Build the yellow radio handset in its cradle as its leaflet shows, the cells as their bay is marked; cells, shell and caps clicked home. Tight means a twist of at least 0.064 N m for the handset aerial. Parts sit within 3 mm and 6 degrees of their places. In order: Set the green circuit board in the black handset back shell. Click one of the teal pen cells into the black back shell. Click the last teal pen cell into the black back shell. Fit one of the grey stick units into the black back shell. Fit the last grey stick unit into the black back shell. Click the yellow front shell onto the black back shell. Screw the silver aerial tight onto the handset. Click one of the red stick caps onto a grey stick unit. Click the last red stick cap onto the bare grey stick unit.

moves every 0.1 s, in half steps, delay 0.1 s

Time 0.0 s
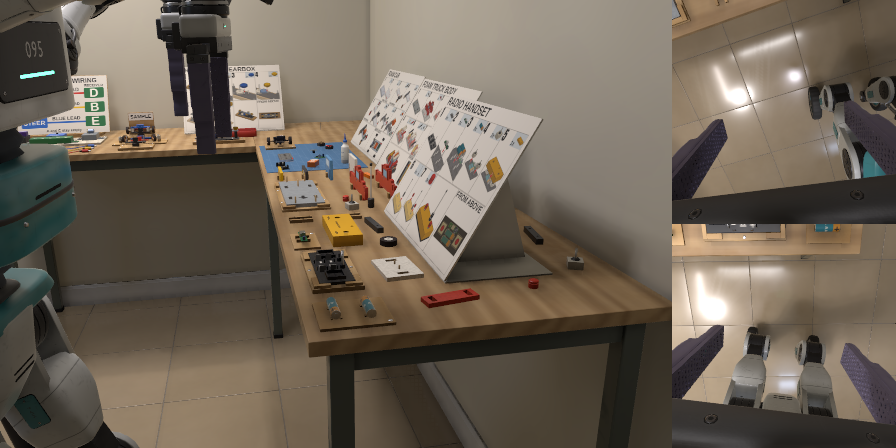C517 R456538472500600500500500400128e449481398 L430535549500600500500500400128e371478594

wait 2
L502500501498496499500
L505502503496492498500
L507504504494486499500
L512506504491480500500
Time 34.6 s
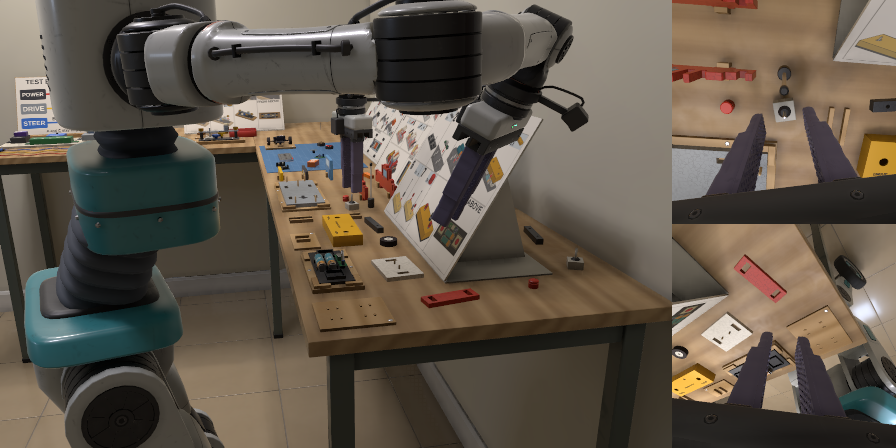C517 R542564457465589529436500424026e517506380 L509588598500600500537500407042e436505603

R577512500513546510500
R577512507515546509500
R576514516516546508500
R577514523516546508500
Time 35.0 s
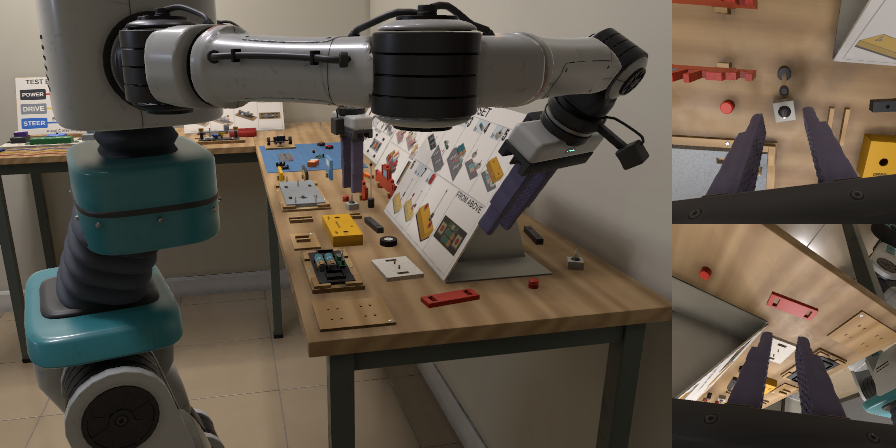C517 R561567458473581552411500454026e517509380 L509588598500600500537500407042e436505603

R577512533518546506500
R578510540518546503500
R578512543518546501500e503512508
R579512547518546501500e507510512
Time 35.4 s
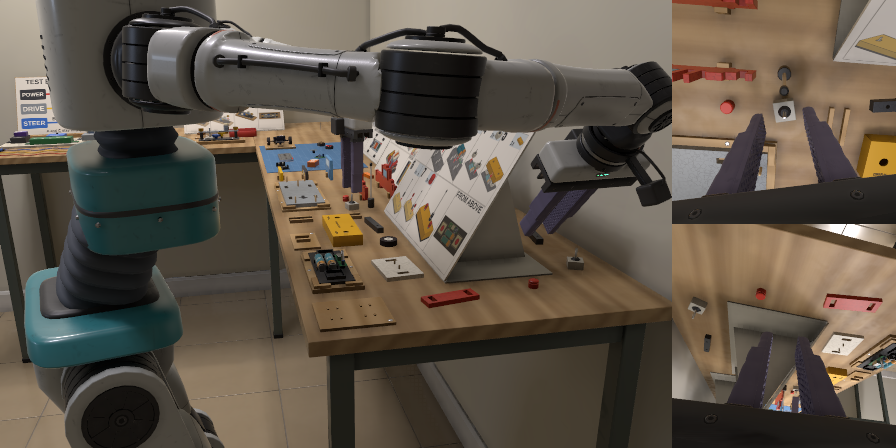C517 R576569465488573567401499483026e519513383 L509588598500600500537500407042e436505603

R578516553517546499500
R578520556518544496500
R563528560515534496500
R550534563510524497500
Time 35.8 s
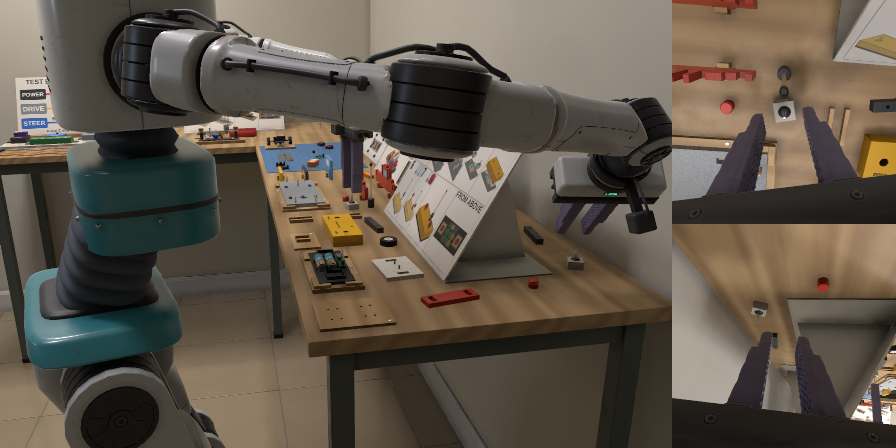C517 R595575477514563577402499519026e522518388 L509588598500600500537500407042e436506603

R537540565506514498500
R524542563503506498500
R514538553
R508528539
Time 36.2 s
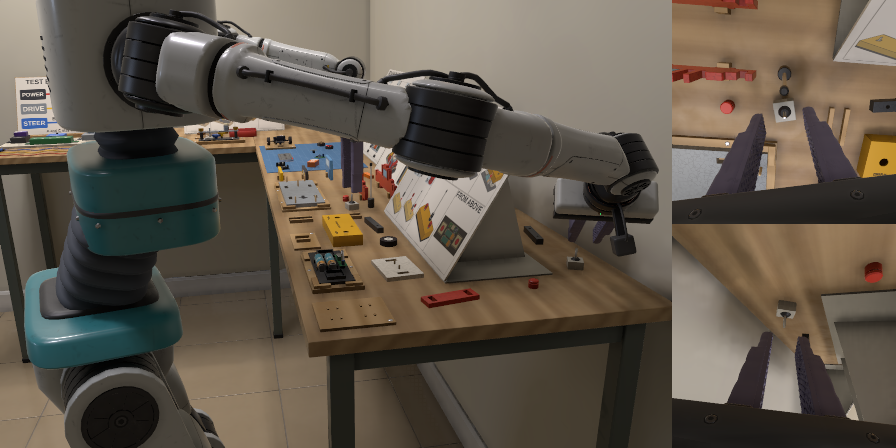C517 R601582489519560577403499525026e526524400 L509588598500600500537501407042e436506603

R505514522
R501504507500502500500
hold
hold
